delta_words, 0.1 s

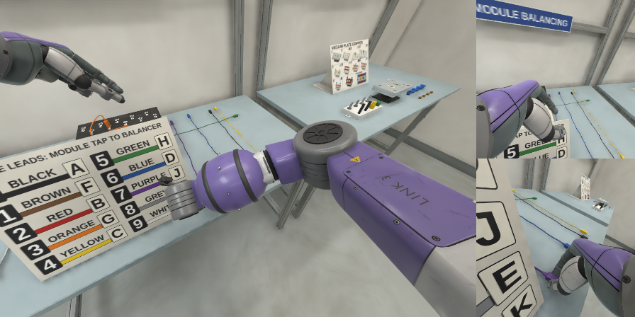R -95 495 301, -20 97 17, 66 0 76, 1, tips 15 35 125, 16 58 126, 7 44 68, -10 40 60. L -242 140 318, 56 77 32, 50 0 -87, 16, tips 15 -25 124, 15 -69 126, 6 -44 74, -10 -40 66. Base. Head 0 46. Camera 510, 0 72 70, 100 0 0

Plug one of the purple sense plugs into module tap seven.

R tipaway 0 close 1t502516494i502484494m500500497r500501497 L right 0t500500500i500500500m500500500r500499499 B500500500
